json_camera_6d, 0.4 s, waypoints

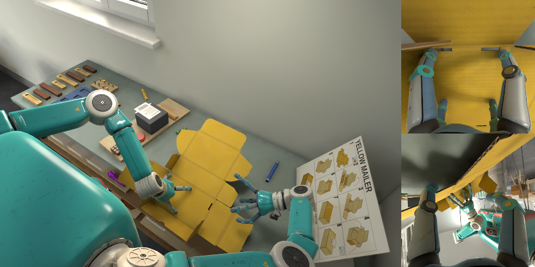R 127 246 855, -91 19 38, -40 -7 -91, 126, tips 0 -73 123, 50 0 123, 0 97 107, -98 0 106. L -112 237 977, 24 34 91, -20 -90 39, 126, tips 0 72 123, 74 0 122, 0 -72 123, -73 0 123. Base. Camera 1699, 3 -69 -72
{"right": {"position": [0.127, 0.246, 0.855], "rotation": [0.143, 0.980, -0.139, -0.401, -0.071, -0.913], "gripper": 0.126, "thumb": [0.000, -0.073, 0.123], "index": [0.050, 0.000, 0.123], "middle": [0.000, 0.097, 0.107], "ring": [-0.098, 0.000, 0.106]}, "left": {"position": [-0.112, 0.237, 0.977], "rotation": [-0.950, 0.277, 0.147, -0.203, -0.900, 0.387], "gripper": 0.126, "thumb": [0.000, 0.072, 0.123], "index": [0.074, 0.000, 0.122], "middle": [0.000, -0.072, 0.123], "ring": [-0.073, 0.000, 0.123]}, "base": [0.000, 0.000, 0.000]}

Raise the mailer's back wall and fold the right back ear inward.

{"right": {"position": [0.102, 0.233, 0.878], "rotation": [0.120, 0.983, -0.140, -0.318, -0.096, -0.943], "gripper": 0.126, "thumb": [0.000, -0.072, 0.124], "index": [0.050, 0.000, 0.123], "middle": [0.000, 0.098, 0.106], "ring": [-0.099, 0.000, 0.105]}, "left": {"position": [-0.111, 0.240, 0.985], "rotation": [-0.942, 0.292, 0.166, -0.218, -0.907, 0.360], "gripper": 0.115, "thumb": [0.000, 0.071, 0.124], "index": [0.063, 0.000, 0.127], "middle": [0.000, -0.066, 0.126], "ring": [-0.072, 0.000, 0.124]}, "base": [0.000, 0.000, 0.000]}
